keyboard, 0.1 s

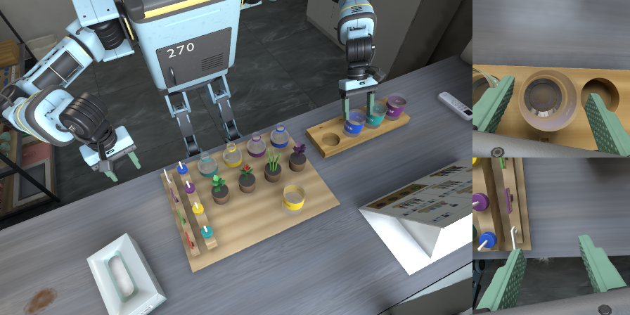R -340 607 410, 1 100 0, -82 1 -57, 56. L 366 722 681, 11 86 -50, -97 -1 -23, 74. Base. Camera 841, -6 81 58, 100 7 0

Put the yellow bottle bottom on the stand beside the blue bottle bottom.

L> a3 r21 s4
